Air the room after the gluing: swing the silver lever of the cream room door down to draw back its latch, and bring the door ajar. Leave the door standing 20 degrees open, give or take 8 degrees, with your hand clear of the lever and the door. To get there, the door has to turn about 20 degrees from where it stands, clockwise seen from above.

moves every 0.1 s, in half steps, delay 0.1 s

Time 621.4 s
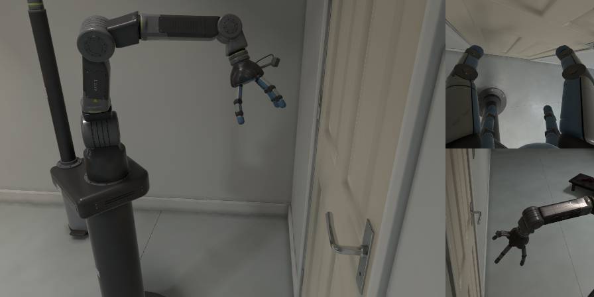C526 R526601511536588469433501426150t500414647i586500647m500586647r414500647e413549519

hold
R502502491t500506500i494500500m500494500r506500500
R504504476t500512500i489500500m500489500r511500500
R507506444498494499500t500511500i489500500m500489500r511500500
R510510410493488498500t500509499i490500499m500490499r510500499
R511512381489480497500t500506500i489500500m500489500r511500500
R508514365484472496500t500505500i489500500m500489500r511500500
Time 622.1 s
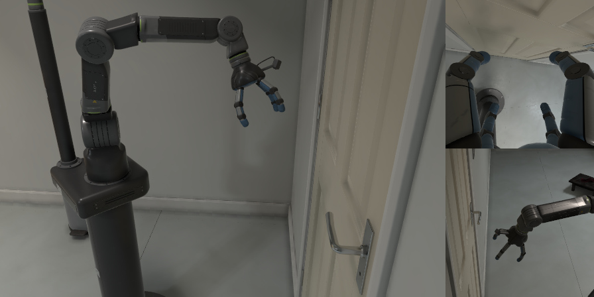C526 R527602504537587469435500424130t500427647i573500647m500573647r427500647e412550516

R505512362479466493500t500505500i488500500m500488500r512500500
R504510364475462492500t500507500i489500500m500489500r511500500
R502508371475460492500t500508500i489500500m500489500r511500500
R501508377473458493500t500508500i488500500m500488500r512500500
R500506382475458492500t500508500i488500500m500488500r512500500
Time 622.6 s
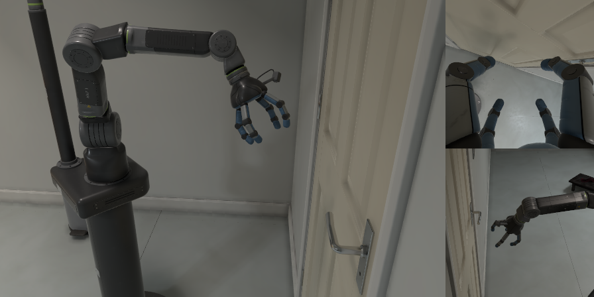C526 R528604478547582467453492412103t500437647i556500647m500556647r444500647e407554505

R500506388473458493500t500509500i488500500m500488500r512500500
R501506390475458492500t500509500i495500500m500495500r505500500
R502508394475458492500t500510500i495500500m500495500r505500500
R503508398475458492500t500512500
R503510398475458492500t500508499i485500497m500485497r515500497
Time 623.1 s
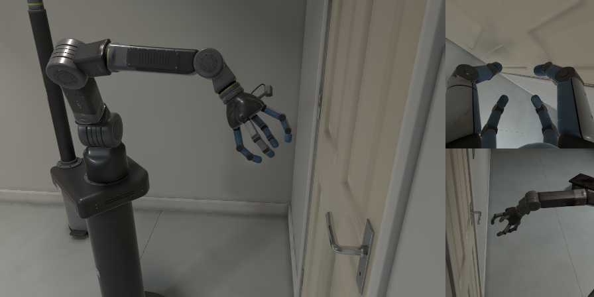C526 R529605456560574469479477405077t500451647i543500647m500543647r457500647e401562491

R505508399475458490500t500501500i499500500m500499500r501500500
R505510399475458490500t500503499i498500499m500498499r502500499
R508510400473458491500t500501500i506500501m500506501r494500501
R510514400473458493500t500502500
R516516400473458493500
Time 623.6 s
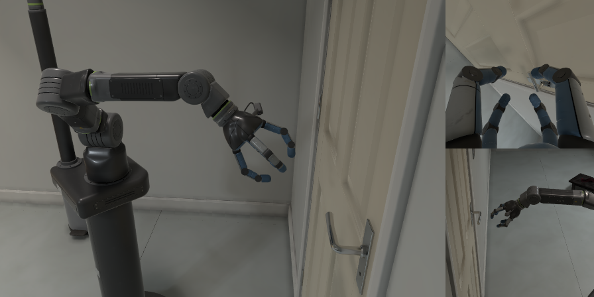C526 R530607436572565477505461408063t500459646i538500646m500538646r462500646e398577476

R521520397475458492500
R530526398475460492500
R539534400478464494500
R545540415482474495500
R549544437489484497500
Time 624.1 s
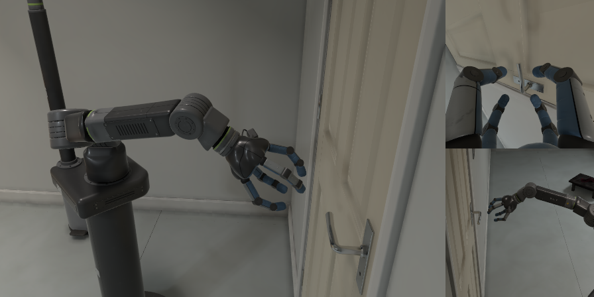C526 R535610416580559488527446420065t500459646i541500647m500541647r459500647e406597465

R545538461
R535528478
R524518489
hold
hold
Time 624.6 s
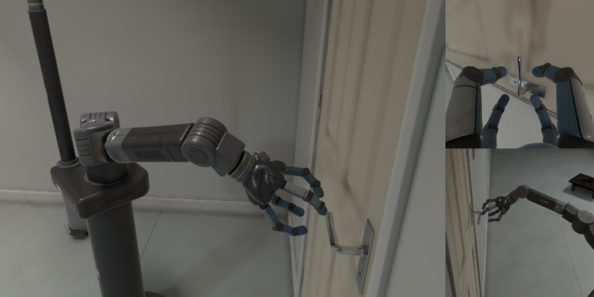C526 R543617408582557491532442425065t500459646i541500647m500541647r459500647e420605466

hold
hold
R508504498t500503500i497500500m500497500r503500500
R515510496t500504500i495500500m500495500r505500500
R526518495t500504500
R531522493t500504500i495500500m500495500r505500500
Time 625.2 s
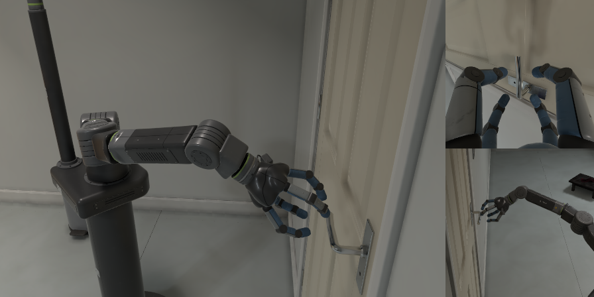C526 R545618407582557490532442425061t500462646i539500647m500539647r461500647e422605466

R533524493t500504500i495500500m500495500r505500500
R533522493t500504500i495500500m500495500r505500500
R528520494t500504500i495500500m500495500r505500500
R522514496t500504500i495500500m500495500r505500500
R512510499t500504500i495500500m500495500r505500500
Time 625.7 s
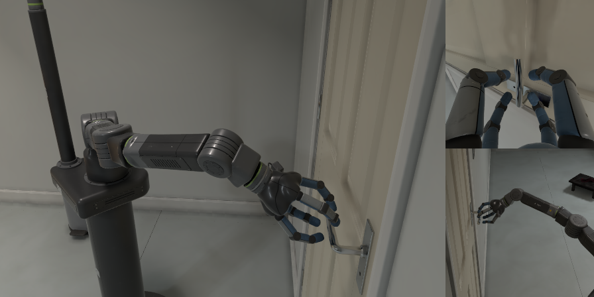C526 R551622406582557491532442425048t500468646i531500647m500531647r469500647e431608469

Rt500504500i495500500m500495500r505500500
R502502499t500504500i495500500m500495500r505500500
Rt500504500i495500500m500495500r505500500
Rt500504500i495500500m500495500r505500500
Rt500504500i495500500m500495500r505500500
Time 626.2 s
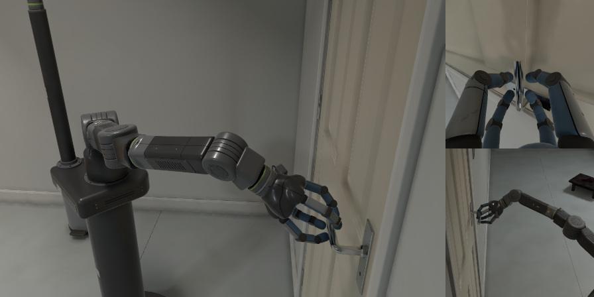C526 R552623406582557490532442425034t500474646i524500647m500524647r476500647e434608470

Rt500504500i495500500m500495500r505500500
Rt500504500i495500500m500495500r505500500
Rt500504501i495500500m500499500r501500500
Rt500501500i498500499m500497499r503500499
Rt500511494i482500490m499481490r519501490
Rt500522486i468500478m499466478r534501478
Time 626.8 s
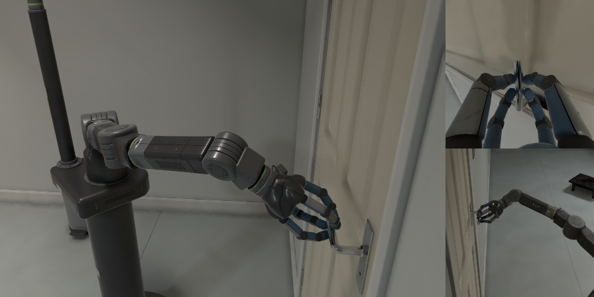C526 R552623406582557490532442425025t500479647i518500647m500520647r480499647e433608470

Rt500529480i461499469m499459468r540502468
Rt500525483i465495473m497462470r536504472
Ri467492473m494463470r530509476
Ri466491473m493464471
Ri466490473r530511477
hold
R503502503500500500500i466489473m492464471r530512477
R503506503494500502500i466488472r530513476
R503516503486500502500
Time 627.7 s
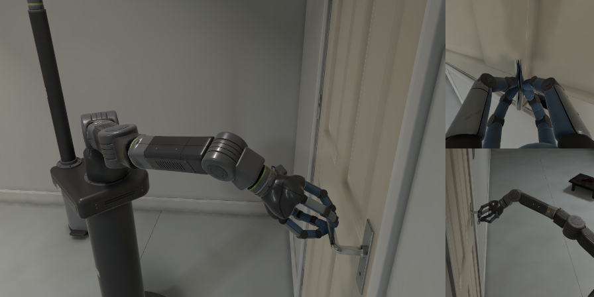C526 R552623405582557490532441426014t500484644i512505644m504514645r490494643e434608470

R503526503478500502500i466486472r530515476
R502536501469500502500
R502542499464500504500t501523484i466485472m491464470r529517476
R501546496462500504500
R502548491462500506500t501523484i466484471m489464470r529518476
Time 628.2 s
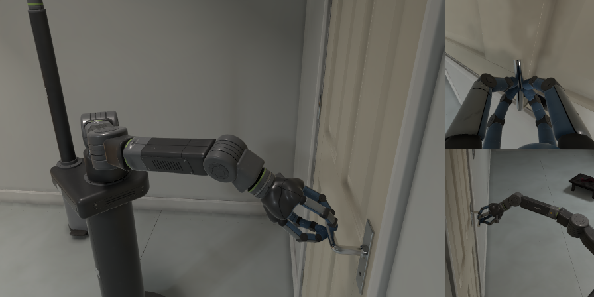C526 R552627405581556481533431436013t500484644i513505644m505514644r490495643e426608467

R501546489466500505500
R501542487470500504500t501523485i465483471r528519477e487492497
R499536488476500504500t501523484i464482470m486464471
R495530491485502504500t501524484r527520477
R486524495492504502500t501524484i464482469m484464471
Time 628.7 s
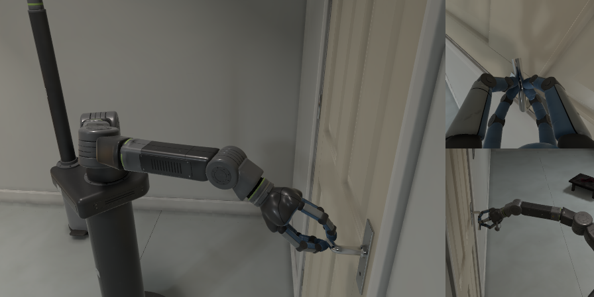C526 R552632403579551468535418455013t500484644i514504644m507514644r491495642e421606465

R473522499497506503500t502524484i464481469r527521478
R456518506502508501500t502523484i463480469
R441514512507510502500t502523484i463480468m483464470r527522477
R429508522515512500500t502523484i463479468m482464470
R421498530525514499500t502523484
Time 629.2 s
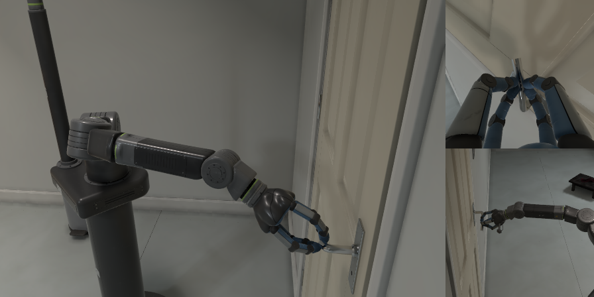C526 R547633404578550462533416458013t500485644i514504644m507514644r491496643e415601465

R416490536534516497500t502523484m481464470
R416480542542516495500t502523484
R417476544543514492500t502524484m481464470
R419474543541514491500t503524484m481464470
R419476543535514492500t503523484m481464470
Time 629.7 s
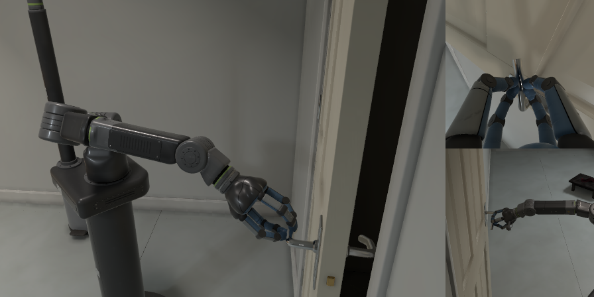C526 R531629410576554464525425439013t500485644i514505644m506514644r491496643e399591467

R421480543529514492500t503523484r528523476
R421486545521514494500t503524483m481464469r528523475
R423490544515514496500t503524483
R427494545512514497500t503523484
R433496543509514495500t503523484i465478468
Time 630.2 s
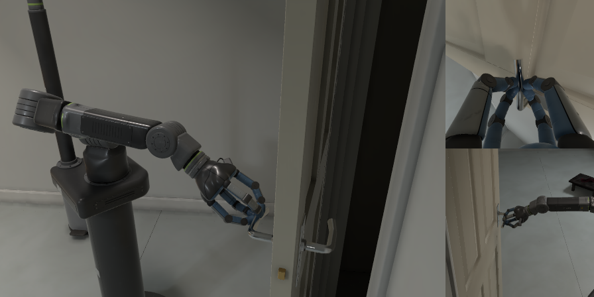C526 R515625418575557467515436425013t500485643i513505644m504514644r490495643e383584473

R440498539509512495500t503523484m482464469
R448498537507510496500t503523484
R459498532508508498500t503523484m481463469
R466498528506508498500t503523484
R477498523505506496500t503523484
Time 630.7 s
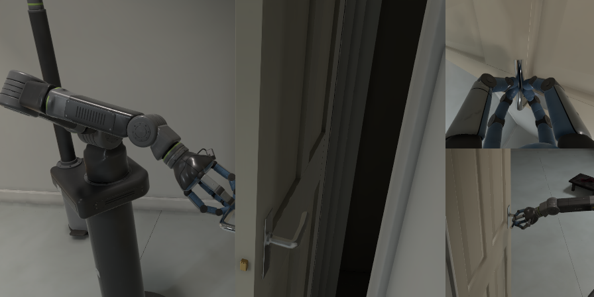C526 R502624424573557463508439421013t500485643i512505644m503514644r490495644e372576481

R484498519505504496500t503523484
R493498512505502496500t503523484r529523474
Rt503523484m481463468
R502500508t504523484
Rt504523484m480463468
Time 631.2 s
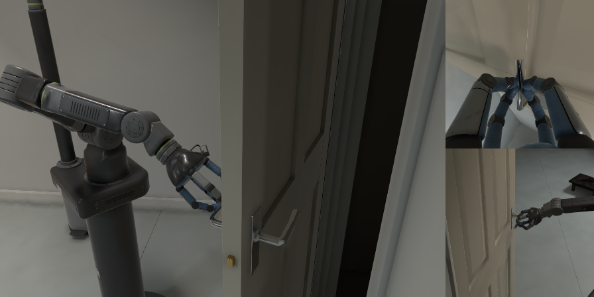C526 R498623426573558463505441419013t500485643i512505644m503514644r490495644e369574485

Rt504523484
Rt504523484
Rt502518489i467486473m484468476r527514479
R503500512502498499500t501506497i488494494m496488494r509507495e485536475
R501496512t500499500i501500500m500501500r499500500e470578452
R495492514t500498500i502500500e461606440
R487486514501500498500t500497500i503499500m500500499r498500500e462616444
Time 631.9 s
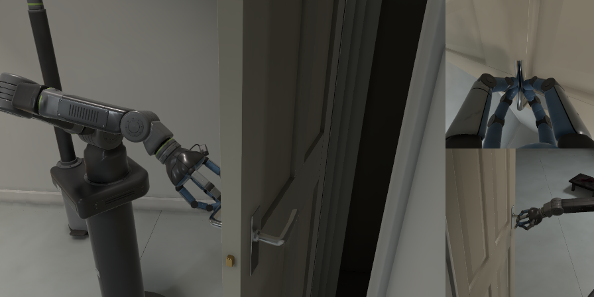C526 R498623427573558463506442419016t500485643i513506644m503517645r488495644e367578482

R470476512t500497500i503500500m500501499e461630449
R455466519t500493501i509499501m499507500r490501501e463638456
R442456524t500486503i516497502m498514502r482503502e467640463
R433448529t500480503i521496502m497519502r477504502e475628476
R429446530t500479502i522497502m498521502r477503502e481608484
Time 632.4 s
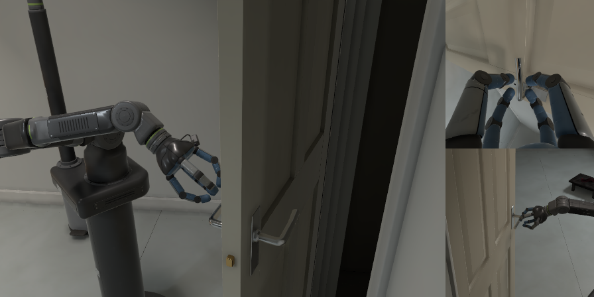C526 R492617431573557464505442419036t500473645i524503645m502525645r477497645e360603472

R431448529t500482501i519498501m499519501r480502501e487586491
R443458526t500491500e493560496
R456466522e495540497
R473480516i503499500e498522499
Rm499501500
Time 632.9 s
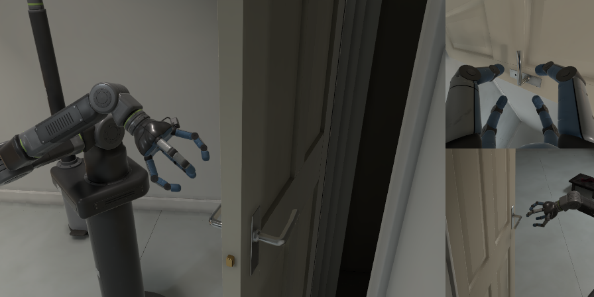C526 R480608437573557463505442419077t500453647i546501647m501546647r454500646e357620470

hold
hold
R500498500
hold
hold
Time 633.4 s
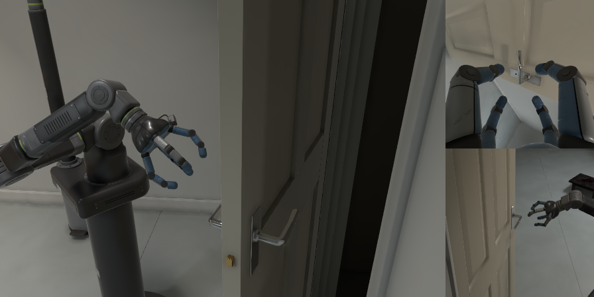C526 R479607437573557463505442419077t500453647i547500647m500547647r453500646e357621470

hold
hold
hold
hold
hold
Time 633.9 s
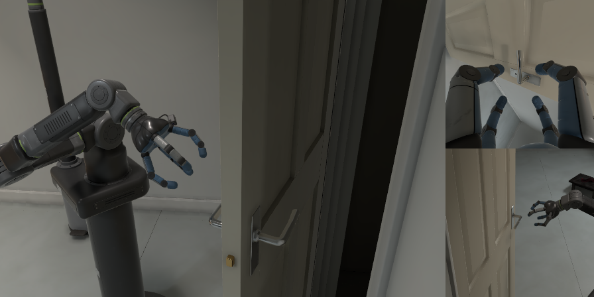C526 R479607437573557463505442419077t500453647i547500647m500547647r453500646e357621470

done
